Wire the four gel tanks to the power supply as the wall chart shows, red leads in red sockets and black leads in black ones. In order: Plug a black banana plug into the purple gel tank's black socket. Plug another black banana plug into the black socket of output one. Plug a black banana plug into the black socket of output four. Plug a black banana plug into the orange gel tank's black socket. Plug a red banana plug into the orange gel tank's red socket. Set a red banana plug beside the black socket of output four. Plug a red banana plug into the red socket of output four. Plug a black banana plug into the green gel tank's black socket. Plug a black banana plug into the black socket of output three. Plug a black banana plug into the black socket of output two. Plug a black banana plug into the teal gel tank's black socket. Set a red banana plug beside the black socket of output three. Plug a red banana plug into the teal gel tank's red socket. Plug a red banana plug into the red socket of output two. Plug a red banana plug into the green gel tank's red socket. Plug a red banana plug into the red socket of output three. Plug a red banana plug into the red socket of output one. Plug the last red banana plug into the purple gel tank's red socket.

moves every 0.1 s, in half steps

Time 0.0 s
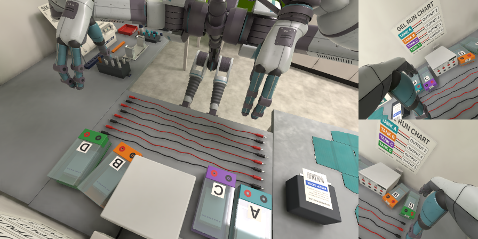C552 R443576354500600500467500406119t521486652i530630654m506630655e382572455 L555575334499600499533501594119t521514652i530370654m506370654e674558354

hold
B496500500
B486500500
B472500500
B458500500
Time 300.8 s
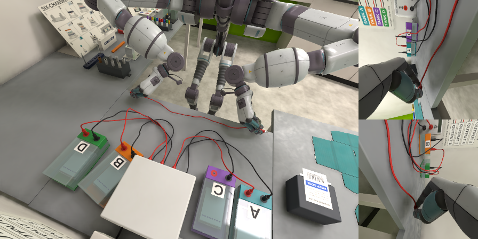C552 R453645405422557524466494406000t521543653i525570655m509556578e417560466 L596645355575558469534507594000t521454653i524427655m509444579e667565387

R530460472500490500500 L482458483506502507500
R529468471502486501500 L483464479507504510500e518474513
R528474473502484501500e513474491 L486470478508504512500
R528478473500484500500e513474491 L486470478509504513500
R529478471500482500500e510480493 L486470478509504513500t501493498i501507498
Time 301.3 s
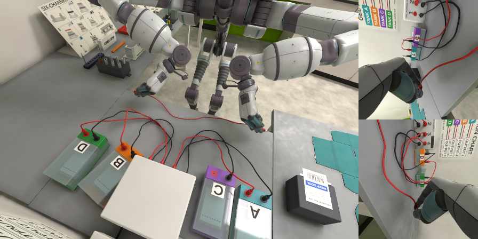C552 R461636397419557514478494403000t521543653i525570655m509556578e421554463 L591635350569567471536504593000t521454653i524427655m509444579e671559390

R528484473500482500500e510484493 L486476478509504513500
R525486474500482500500 L485478475509504513500i501506499
R525486474501484498500 L485478475509504513500t502494499
R525484474501482498500 L486476474509504515500i501506498
R525484474500482500500 L487478476509506515500
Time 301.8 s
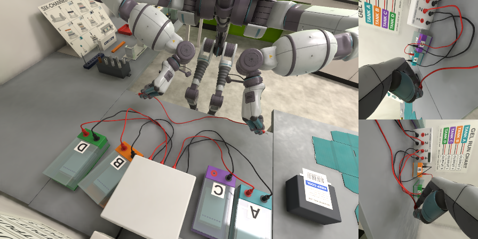C552 R468632389418557501495495400000t521543653i525570655m509556578e423550462 L587629344559577475539500592000t522454653i524427655m509444579e676558393

R525486474500482500500 L489480477509506515500t501493498i501507498
R525488474502482501500e508484497 L487480476509504513500i501506498
R524488476502482501500 L488482474509504513500
R522488477500482500500 L488482474510504516500
R522488477500484500500e491510505 L488482474510504516500
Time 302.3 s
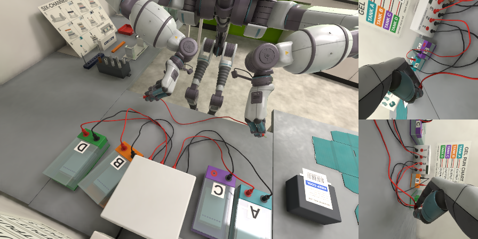C552 R474629382418556490510496401000t521543653i525570655m509556578e424547461 L583625338549585479543497590000t522454653i524427655m509444579e680558396

R522488477500484500500e487526505 L487480476509506515500
R522490477501482498500e490516507 L487482476509506513500
R522490477501482498500e495502506 L488482474509504513500
R523488475500482500500e498496504 L488484474509504515500
R522490477500482500500e497494505 L489484475510504516500
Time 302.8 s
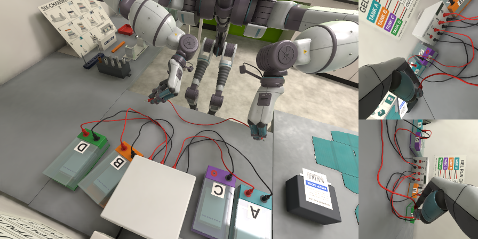C552 R481625375421556476527497404000t521543653i525570655m509556578e423550462 L579619331535593486548495588000t522454653i524427655m509444579e682558397

R522490477500482500500 L488482474510504516500
R521490479500482500500 L487484476509504513500
R522492477500484500500 L487484476509506513500e502500501
R520492476500484500500 L487484476509506515500e498500499
R520490476501482498500 L488484474509504515500e500500500
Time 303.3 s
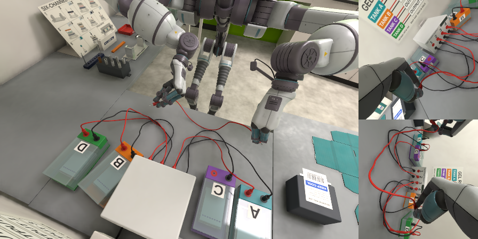C552 R486623368425556465540497409000t521543653i525570655m509556578e423548462 L575615325523597493552494585000t522454653i524427655m509444579e682559397

R521490479501482498500t502507498 L488486474510504516500
R521490479500482500500 L486484474510504516500
R520490476500482500500t502506498 L486484474509504513500
R520492476500484500500e498490504 L488488474509504513500
R520490476500484500500 L487488476509504515500
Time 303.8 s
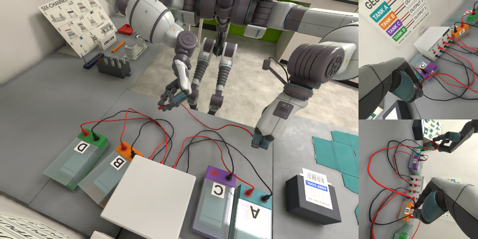C552 R493620361432556453556498417000t522543653i525570655m509556578e423547463 L571611317509600503557493582000t522454653i524427655m509444579e680560395

R520490476502484501500i500494498 L487486476509506515500
R519492478503482499500 L488488474511506514500
R520492476501482498500 L486488474511504514500
R518492475500484500500t501507498i501493498 L484488473509504515500
R520492476500484500500i501494498 L486488474509504515500i501506499
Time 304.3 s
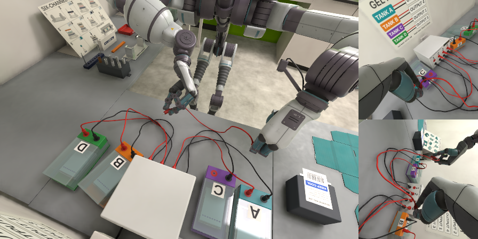C552 R498618355439557444567499426000t522543653i524570655m509556578e424546463 L567608312497599511561493579000t522454653i524427655m509444579e676563392

R520492476500484500500t501507499e503494499 L488490474509504513500e484504488
R520492476500484500500e505488498 L485488475509504513500
R520492476501484498500 L483488475509504513500
R518492475501484498500 L483492475509504513500
R519492473500484500500 L484492473509504515500
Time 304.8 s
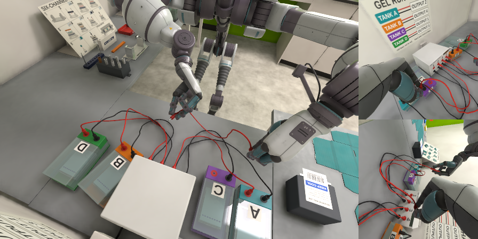C552 R504616348448557436577499436000t522543653i524570655m509556578e425544462 L562604305485597520565494575000t522454653i524427655m509444579e670566389

R521492474500484500500 L484492473509504513500
R523492475500484500500 L483492475508504512500
R521492474500484500500 L480496476508502512500i501507498
R520494472502484501500 L480498476508502512500i500506498
R520494472503484499500 L479500475508504512500
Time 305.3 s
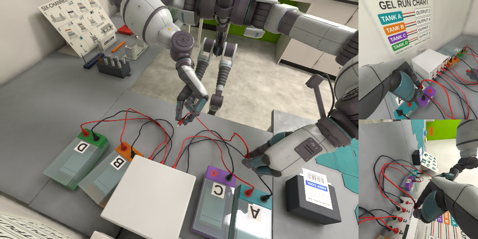C552 R511613339459557429586500450000t522543653i524570655m509556578e428542459 L556602298474592529569497572000t522454653i524427655m509444579e662570384

R522492473501484498500e516486490 L479504475509504513500e463514485
R522494471500484500500e517486486 L477512478509504513500
R521494470500486500500e521486483 L477520483508504512500i501506498
R521498468500486500500 L479530488509504513500
R522500466500486500500 L481540493509504513500
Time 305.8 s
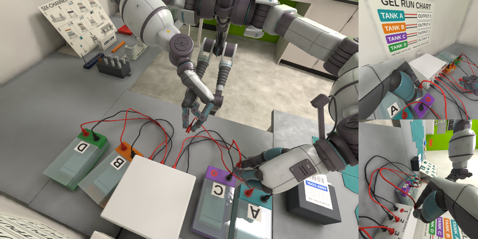C552 R517612331469558424593500462000t522543653i524570655m509556578e433539455 L550606293465585538572499569000t522454653i524427655m509444579e653576380

R520504461 L483548499507502510500
R521512459500496500500 L483554508506502507500
R514522465 L486550511
R504528473 L489540510e505516503
R499518484 L495522506
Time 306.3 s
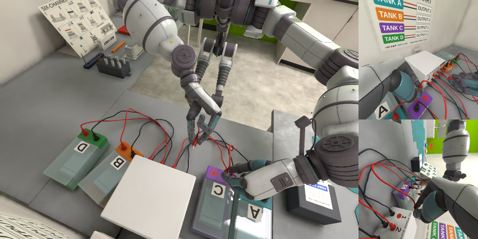C552 R522615322472558423594501466000t522543653i524570655m509556578e439541447 L546618294461582542574500568000t522454653i524427655m509444579e651585380

hold
Rt500506498
L500498500
hold
hold
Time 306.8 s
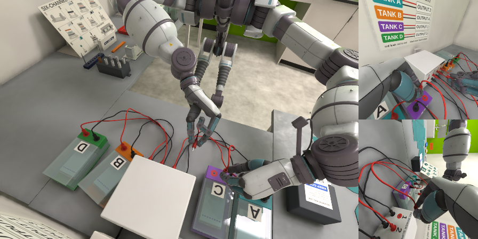C552 R521617320472558423594500466000t521543653i524570655m509556578e439542447 L546619294461582542573500568000t522454653i524427655m509444579e651585380

R495524487501500498500
R491548476
R489560471t501507498i501493498
R487558470500500500500i501494498 L499506502
R489556471 L495522511502500501500
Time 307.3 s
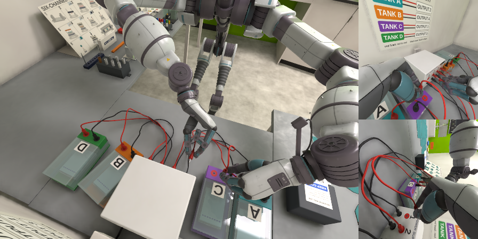C552 R519628314473559424594500466000t521543653i524570655m509556578e440552442 L545620294461582542573500568000t522454653i524427655m509444579e652585380

R492554474 L489538519503498503500
R493544477 L484538521
R492532479500500500500 L484526519502500501500
R495516487 L488514516
R497510492 L493510510
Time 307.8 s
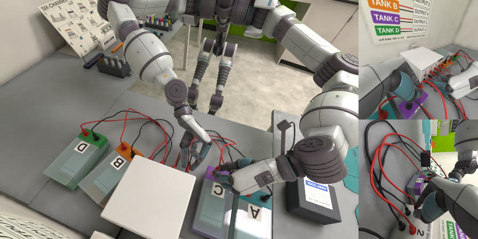C552 R517638308473559424594500466000t521543653i524570655m509556578e441561438 L542627299459581543573500568000t522454653i524427655m509444579e654589381

hold
hold
L500500500
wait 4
R500498500
hold
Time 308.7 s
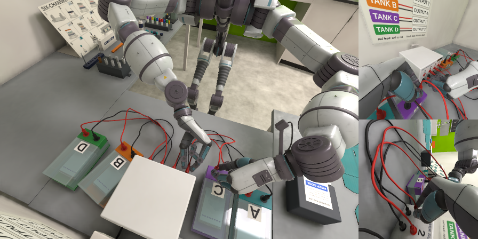C552 R517639308473559424594500466000t521543653i524570655m509556578e441562438 L541628300459580543573500568000t522454653i524427655m509444579e654590381

hold
hold
R497500497 L500504500499500502500
R496500494500498500500 L500506500
R497500492 L501508498
R497500492 L500508500
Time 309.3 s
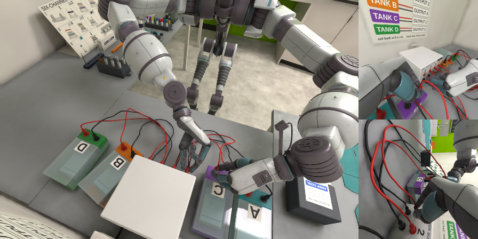C552 R516639307473558423594500467000t521543653i524570655m509556578e442561438 L541629299459580543573501568000t522454653i524427655m509444579e654591381

L500508500498500499500
R499500497 Le504494502
L500502500500500500500
Lt500494498i501507498
hold
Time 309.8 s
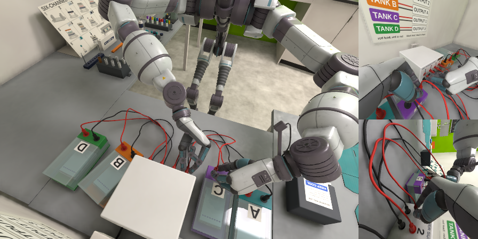C552 R516639306473559423594500467000t521543653i524570655m509556578e442561438 L541630300459581542573501568000t522454653i524427655m509444579e654590381

hold
R501500498 L500502500
R499500497
L500504500
R499500497
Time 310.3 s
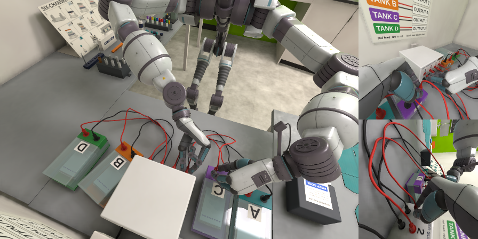C552 R516639306473559423594500467000t521543653i524570655m509556578e442561437 L541630300459581542573501568000t522454653i524427655m509444579e654590381

R499500497 L500504500
R499500497
R500502496 L500504500t500493498i501507498
Lt501491497i502509497
R499502497t500507498i501493498 Lt501490497i502510497
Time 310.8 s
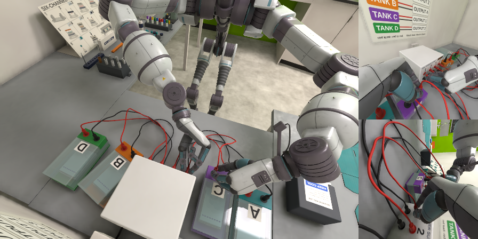C552 R516639305473559423594500467000t522543653i524570655m509556578e443561437 L542631300459581542573501568000t522454653i524427655m509444579e655591381

Rt500509498i501492498 Lt501488496i502512496
Rt500510497i501490497 Lt501487496i502513496
Rt500511496i502488496 Lt501486495i502514495
Rt501514495i503486495
R497500497 L500504500i502514495
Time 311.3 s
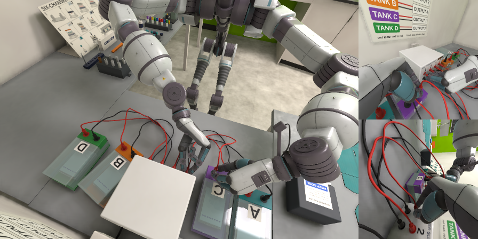C552 R516639305473559423594500467000t521544653i524570655m509556578e443561437 L542631300459581542573501568000t522453653i525428655m509444579e655591381

Ri502486495
L500506500
R498502495
L498506499
R498502495 L498508499
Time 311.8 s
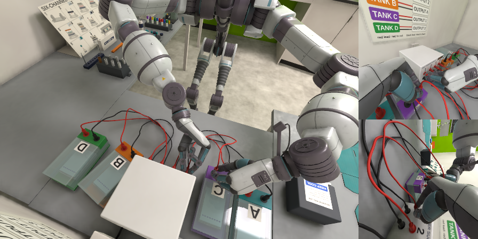C552 R516639305473559423594500467000t521544652i524570655m509556578e443560437 L542631300459581542573501568000t521453652i524428655m509444579e655591381

hold
R496502494 L500508500
R497502492
L501510498
hold
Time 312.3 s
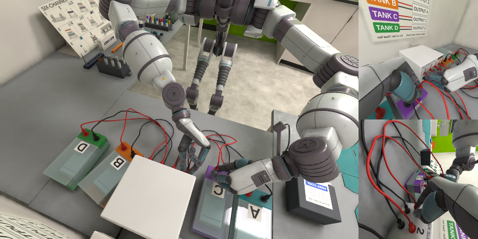C552 R516639305473559423594500467000t521544652i524570655m509556578e443560437 L542631300459581542573501568000t521453652i524428655m509444579e655591381

L498508499
R496502494
hold
hold
hold
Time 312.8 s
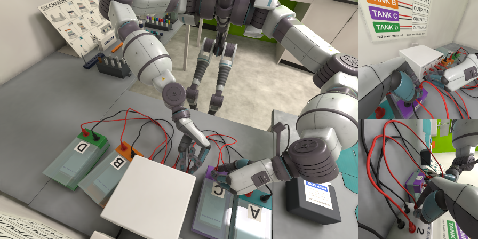C552 R516639305473559423594500467000t521544652i524570655m509556578e443560437 L542632300459581542573501568000t521453652i524428655m509444579e655591381

R497502492 L498508499
hold
hold
hold
R497502497
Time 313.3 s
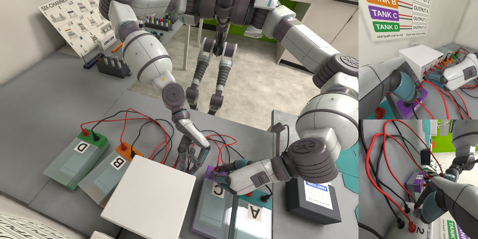C552 R516639304473559423594500467000t521544652i524570655m509556578e444560437 L542632300459581542573501568000t521453652i524428655m509444579e655591381

hold
hold
R500502500t501510497i502489496 L500504500
R499502502t500503499i500496499 L498500499t501491497i501510497m500500502
R499504502t500499500i500501500 Lt500499499i500502499m500501506
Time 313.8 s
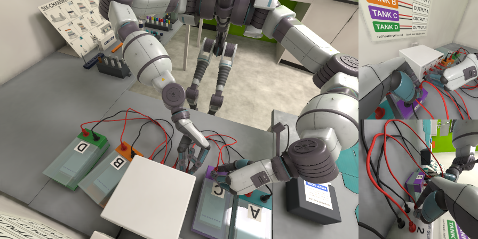C552 R515639304473558423594500467000t521544652i524570655m509556578e443560437 L542632300459581542573501568000t521454652i524428655m509444579e655591381

R501506503e497506501 L497500501498500499500t500505500i499497500m500503510
R501506503498502499500t501500500i500501500e499506497 L497500503t500505501m499501510
R499506502t501499500e498508499 L495500502499500497500t500505501i499497501
R500504500t501499500i500501500e497506501 Lm500500503
Rt501499500e497506501 Lt500501500m500500503
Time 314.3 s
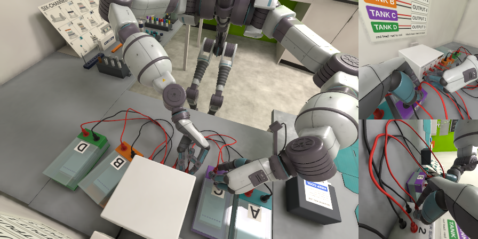C552 R515640305473558423594499466003t521541653i524573655m509556578e443562437 L541632300460582542573501568005t521460653i523424655m509446591e654590381

Ri500501499 Li500501500
hold
R500500500499500502500
hold
Rt500502501i500499501m500498515 Lt501497500i501505500
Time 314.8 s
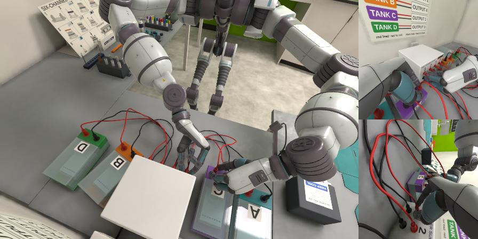C552 R515640305472558423594500466003t521541653i524574654m509556579e442562437 L541632300460582542573501568004t521460653i524425655m508446593e654591381

Rt500504501i500498501 L500500500t500495500i501507500
Rt500504500i500496500 Li501507499
Rt500502500i500498500 Lt500494498i501508497m500500499
Rt502515495i503485495m500501498 Lt503480493i504522491m500500497
Rt503529489i505472488m500499496 Lt505466485i507534483m500501496
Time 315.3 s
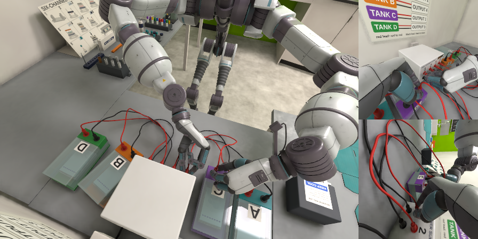C552 R515640305472558423594500466000t521544653i525571655m509554592e442562437 L541632300460582542573501568000t521457653i525430655m508446591e654591381

Rt505539482i507463481m500499496 Lt505462483i507538480m500500496
Rm500500496 Li507538480m500500496
Ri505463480m500500496 L500500500t505469487i506533484m500500496
R501500498m500500496 L500504500t504475491i504527489m500500496
R499500493t507537483m500500496 L500508500t505474490i505528488m500500496
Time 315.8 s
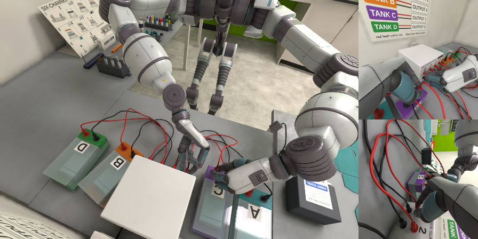C552 R515640305472558423594500466000t520545653i525571655m509554586e442563437 L541632300460582542573501568000t520456653i526430655m508446585e655591381

R497498488 L498516499t505470488i505532485m500500496
R494498484m500500496 L497526501t506466486i506536482m500500496
R491502481 L499534502t507462483i508539479
R489502477 L497540501m500499498
R487502472i506463481m500501498 L497548501m500498498e499512502
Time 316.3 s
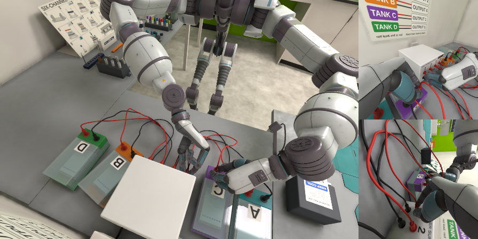C552 R515639303473558423594500466000t522545653i525571655m509554580e444562436 L541633300459582541573502569000t520455652i525430655m509445580e654592381

R485504471 L497548501
hold
hold
hold
hold
R492506488t501520493i502480492 L497526501t506467485i507536482m500500501
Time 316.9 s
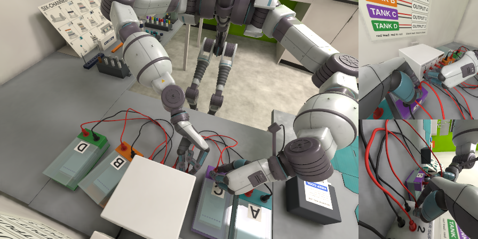C552 R515639302473558423594500467000t523545653i525570655m509555579e445561435 L541634300459582541572502569000t520455652i525430655m509444579e654592381

R497506497t500499500i500499500 L497512501t504482494i503519492m500500502
R498504499i501500500 L499506502t502500499i500499498m500501507
R499502502t501500500i501501500 L500498500t502507501i499492500m500501508
R501500507t501500500 L503492497t502507501i499491500
R505494513i500500499 L504486495t501507501i498492500
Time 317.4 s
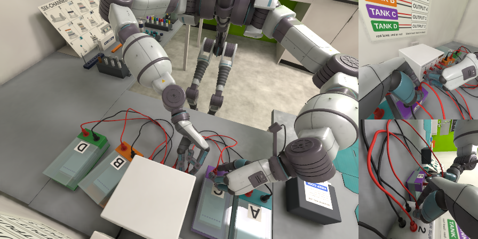C552 R515640304472558423594500466002t522542654i525573655m509555579e443562436 L541633300460582542573500568008t522462653i524422655m509445587e654591381

R508482521t501496499i500504499m500500501 L508482493i499498500m500500503
R511472529t500494499i499506499m500499507 L511472490
R513462539t499496500i498505500m500500507 L514462489m500500503e499476497
R517452550m500500508 L517454488i500501500m500500503
R521440558m500500507 L519442487t500498500
